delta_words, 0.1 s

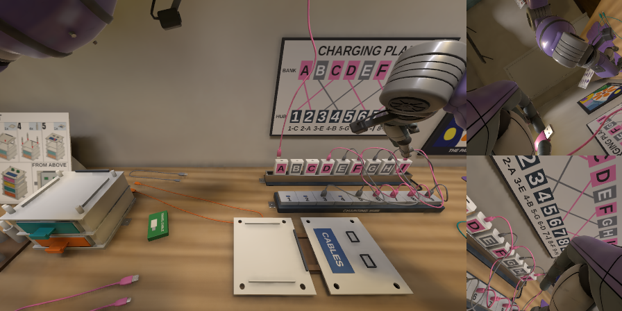R 383 189 331, 60 80 -8, 26 -10 96, 13, tips 15 27 124, 16 67 126, 6 43 74, -10 40 66. L 98 -88 342, 62 5 78, -79 0 62, 4, tips 17 -33 106, 18 -60 108, 6 -45 63, -10 -43 56. Base. Head 0 33. Camera 441, 0 54 84, 100 0 0

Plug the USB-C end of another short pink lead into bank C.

R open 1t500500500i500500500m500500500r500500500 L close 4t500496498i501504498m500500500r500500500 B500500500
